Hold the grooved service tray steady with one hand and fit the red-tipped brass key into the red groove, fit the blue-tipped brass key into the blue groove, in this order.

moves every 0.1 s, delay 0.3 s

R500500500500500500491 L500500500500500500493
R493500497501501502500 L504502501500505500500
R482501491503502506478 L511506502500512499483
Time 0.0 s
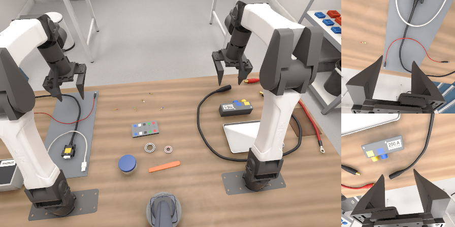C555 R558633378500600497401499488075 L411634360501600498401501488075

R469503483506504512500 L519508504500522499500
R456504477509505516482 L525510506500531499485
R449506474510506518500 L529511507501537499500
R447507472510507519481 L530513507501538499487
R447509471509507520500 L530515507501539499500
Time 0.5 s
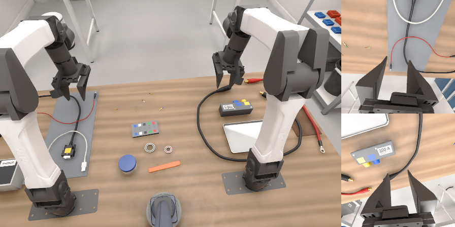C555 R549634374489599502401489491036 L416636362501600499400501509043

R448509471509507520491 L529516507501538499500
R448510472509507519500 L529518506501538499500
R449512474510507518500 L528521506501538499500
R450515476510507518500 L526523505501538499500
R451517475509507519500 L525524504501538499500
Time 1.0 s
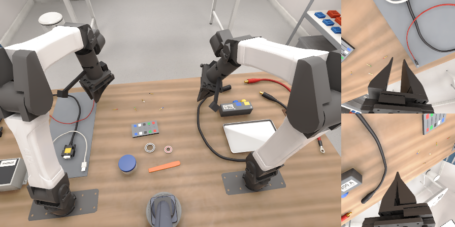C555 R523638361459589522409458498000 L430642365502600501426501568026

R452520474509507519500 L522521504501531500500
R455522475509507519500 L518516505501519500500
R463519478507506515500 L513510504500509499500
R473514484504504509500 L509507502
R483508491 L505504501500501500500
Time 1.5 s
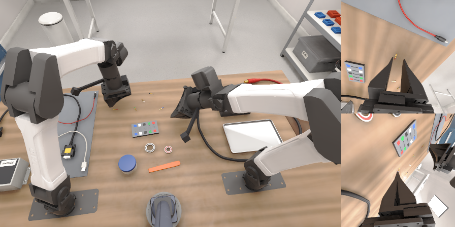C555 R498646349438566541427432498000 L442651368504600502476499597026

R491506495
hold
L502502500
R500502499500500500500
hold
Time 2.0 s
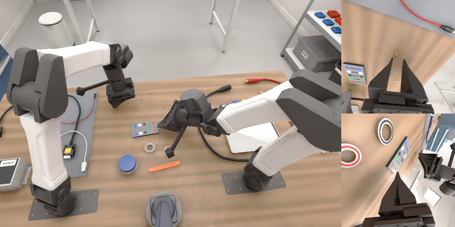C555 R488651343432556547435424498000 L444653369504600502481499598026

L501502501500500500491
R500506497500501501500 L501505499
R500512495500501503500 L502510496500499501500
R500515495 L502513495499498502500
R500512498500500501500 L502511496
R499507499 L502509498
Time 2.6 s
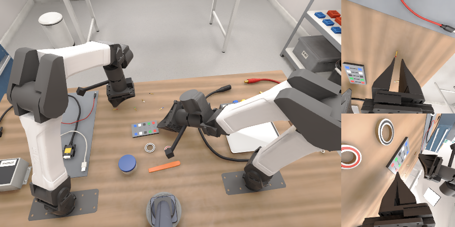C555 R487651343432555548436423497000 L445653369505600502481499598017

R500506499 L500509499
R502508498 L500509499
R504511497 L500509499
R505515496 L499508499
R507518495 L500509498
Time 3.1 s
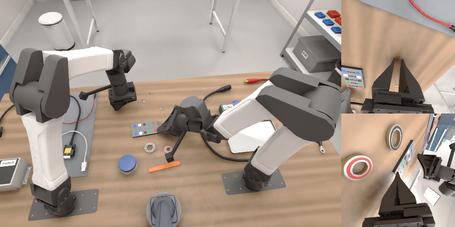C555 R487656342430553548438422497000 L445658368503600501479499598017

R509519494 L501510498
R510519493
hold
hold
L500505500500500500483
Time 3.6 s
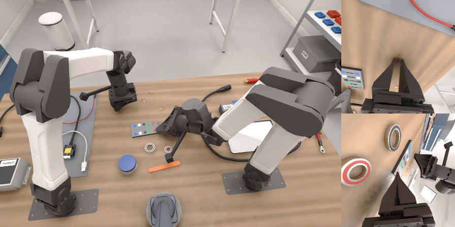C555 R486656343428548549442419494000 L446658368503600502480499598017

L500501500501500500500
L501500500
hold
hold
hold
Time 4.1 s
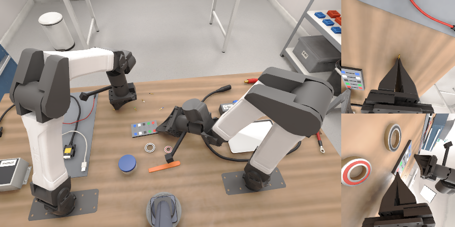C555 R486656343428548550442419494000 L445658367503600502479499598001

hold
L503494500501498499500
L506488499501496498500
L511482497501491497500
L518478494503485496500
L526481490504475495500
L531486487505467493500
L533491485505463493500
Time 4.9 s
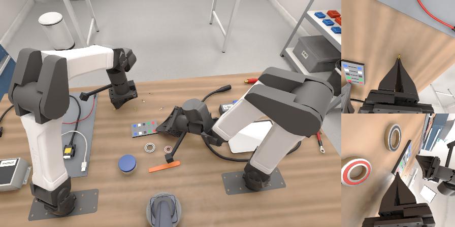C555 R486656343428548550442419494000 L448654366505600502471499596001

L533493483505462493500
L533495482505462493500
L533496482505462492500
L534499482505462492500
L534502482505462492500
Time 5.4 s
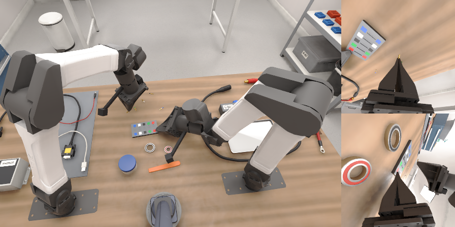C555 R486656343428548550442419494000 L463649359510598515423499564001

L533504483505462493500
L531504484504464493500
L526506488503474495500
L518508491502486498500
L511506495501494499500
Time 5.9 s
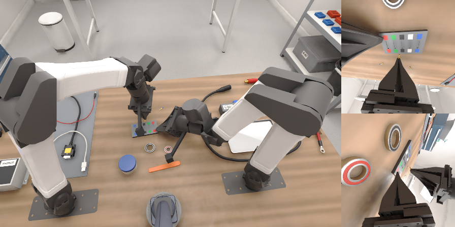C555 R486656343428548550442419494000 L480650350508596528400507503001

L507505497
L503504498
hold
hold
L497504500500500500500
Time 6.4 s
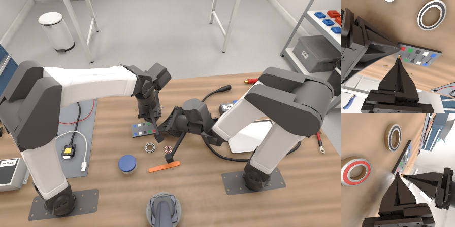C555 R486656343428548550442419494000 L487652347506595532402512485001

L494505501500499499500
L494508499499500499500
L496508500
L499506501500500500500
L499506500
L499505499501499500500
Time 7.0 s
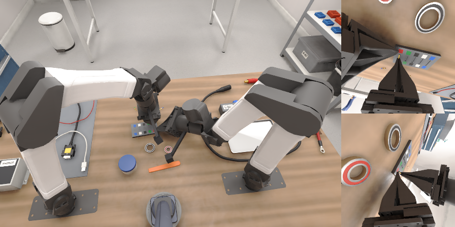C555 R486656343428548550442419494000 L485655347507595531402512484001

L500503497
L500504494
L501504493
L501504492
L500504493499501500500
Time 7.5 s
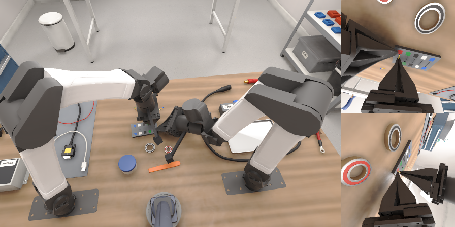C555 R486656343428548550442419494000 L486655346507594532402513484001

hold
hold
L499503495498501501510
L498502497
L499501497497501501500
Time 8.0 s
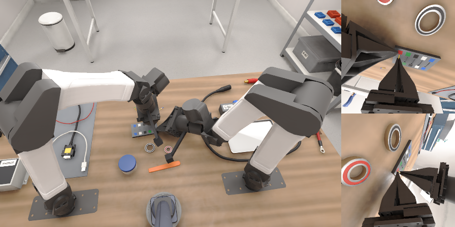C555 R486656343428548550442419494000 L486655346508594534402514484001

hold
hold
hold
L501497503499503500500
L502493507498506501506
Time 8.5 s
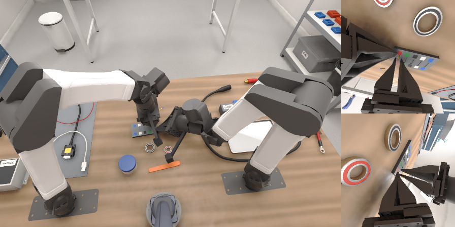C555 R486656343428548550442419494000 L485655346507594532402513484011

L504491514498517503500
L504491520498527504515
L505493525497534505500
L504495526497536506500
L504499526497537506500
L504502524497538506500
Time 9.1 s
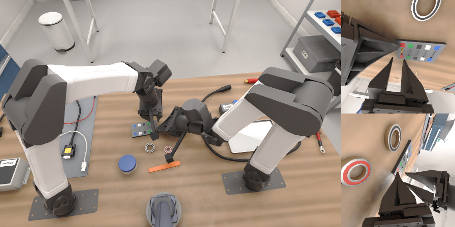C555 R486656343428548550442419494000 L487652351510595529401509505026

L505505524497537505500
L505507523497535505500
L504508520498525504500
L503507515499513502500
L501506509499505501500
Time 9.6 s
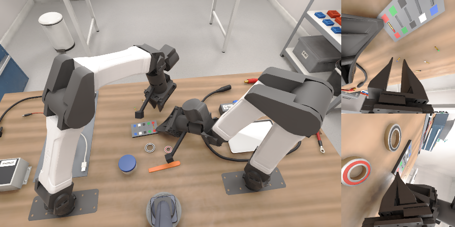C555 R486656343428548550442419494000 L489651363516597516423502563026

L500504506
hold
hold
hold
L504507497499497500491
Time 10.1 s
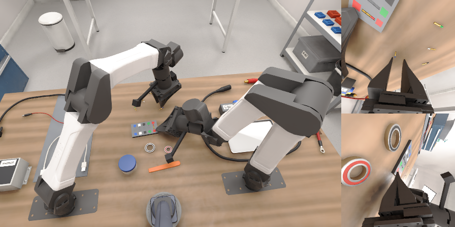C555 R486656343428548550442419494000 L491653370516598511440500580026

L507511495499495501500
L506512495499494501500
L505510495499496501500
L503509496
L502510498500499500500
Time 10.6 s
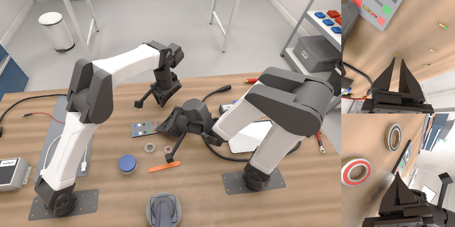C555 R486656343428548550442419494000 L492655370515598512436500577017

L500510499
L500509499
L501509498
L500510499
hold
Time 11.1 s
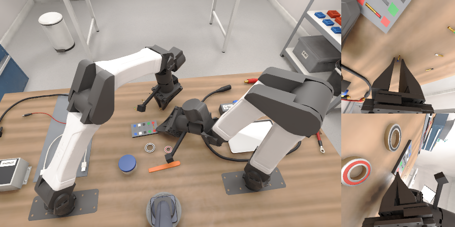C555 R486656343428548550442419494000 L494657369515598512434501575017

hold
L500507500500500501483
L500506500
L500505500
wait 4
L499499498500499500500
L496492497500497500500
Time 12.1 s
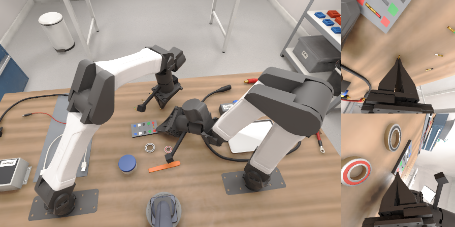C555 R486656343428548550442419494000 L494657369515598512434500575002

L492486493502493499500
L488482490504488498500
L483481484507480497500
L481483480509473496500
L476488476509468496500
L473493475509466497500
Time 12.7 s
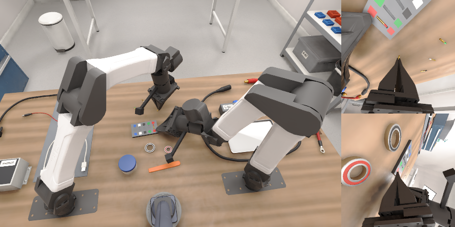C555 R486656343428548550442419494000 L490653365514598516425500567002

L473497474509467497500
L473500473509467497500
L474501474509467496500
L476502476509469496500
L482503481506479497500
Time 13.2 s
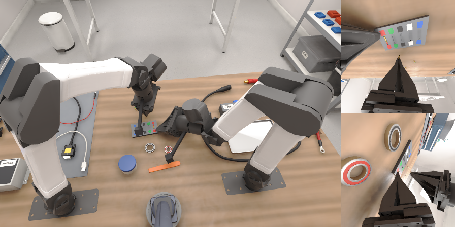C555 R486656343428548550442419494000 L478649353504593537402498517002

L488503486503490499500
L493503492502496499500
L496501495
L498500498
hold
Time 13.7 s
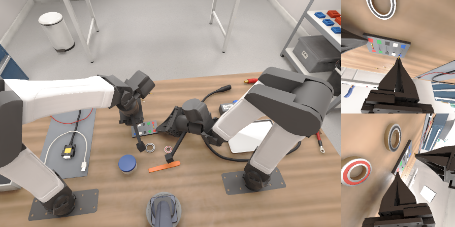C555 R486656343428548550442419494000 L468651343493589545402502481002

hold
L500506500500501501500
L498512501499501501500
L499514501
L499511501
L499509501
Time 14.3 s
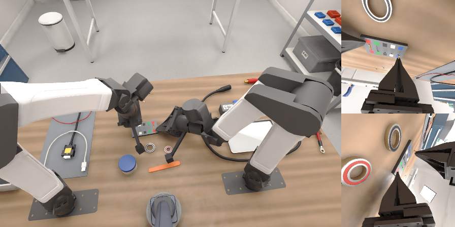C555 R486656343428548550442419494000 L467652343493589545402502480002

L500507500
L500505496
L500504493
L500504491500500501500
L500505490
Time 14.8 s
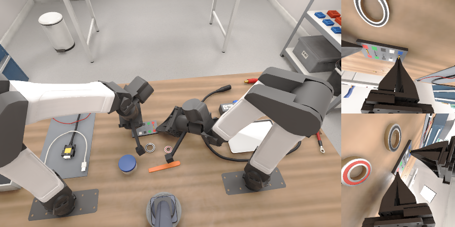C555 R486656343428548550442419494000 L468655343493589545402502481002

hold
hold
L499503495497501500510
L499502497
L500501498
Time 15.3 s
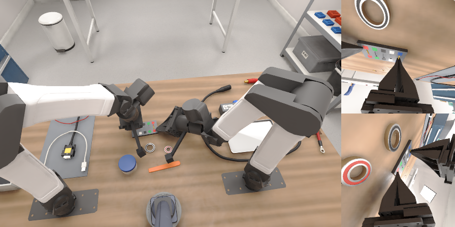C555 R486656343428548550442419494000 L468655342492588547402502480002

L500499499
L500499500499500499500
hold
hold
hold
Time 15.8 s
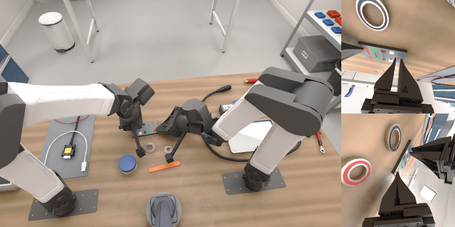C555 R486656343428548550442419494000 L468655342493589545402502481012

L500494500
L498488500500500500509
L493480498
R510518494 L488476495500500499530
R508510496496500494500 L482476492
R506501497 L477478489499500500520
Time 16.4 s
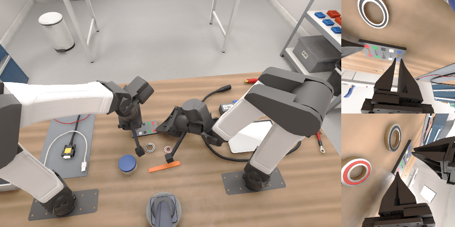C555 R486656343428548550442419494000 L467652341492589545402501481020

R506491499 L474481486
R505481501498500496519 L473483485499500501514
R508476502501500494500 L477486487
R513475501502500489528 L483489491
R519477500501500485500 L489493494
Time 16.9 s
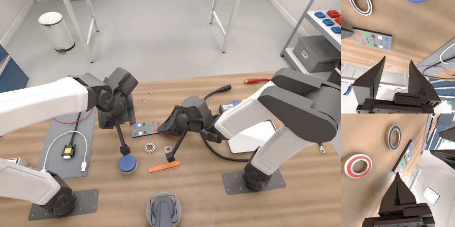C555 R488654343430553548438422497002 L457642337493589545402502481072

R523479499501501484521 L493496496
R525481496501500484500
R526481497501500484514
R521483496501500486500
R516486497501500490500
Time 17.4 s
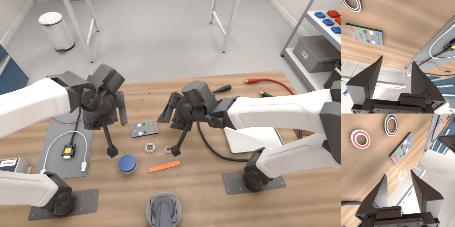C555 R496644342443566549423436496061 L451637334492589545402501481075

R510490498501500494500 L498501497
R506493499501499496500
hold
hold
hold
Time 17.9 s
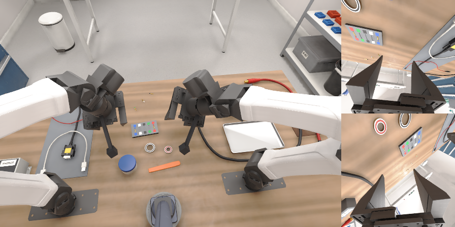C555 R504638341456575549413452496075 L451637334492589545402501481075

hold
hold
hold
hold
hold
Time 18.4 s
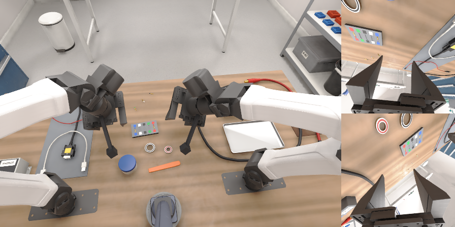C555 R505638340457576549412453495075 L451637334492589545402501481075

hold
hold
hold
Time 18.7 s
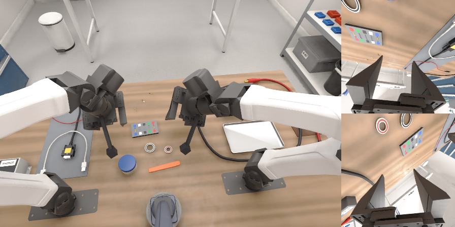C555 R505638340457576549412453495075 L451637334492589545402501481075

hold
hold
hold
hold
hold
hold
hold
hold
hold
hold
hold
hold
hold
hold
hold
hold
hold
hold
hold
hold
hold
hold
hold
hold
hold
hold
hold
hold
hold
hold
hold
hold
hold
hold
hold
hold
hold
hold
R500497501
hold
R499497500501500500500
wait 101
done
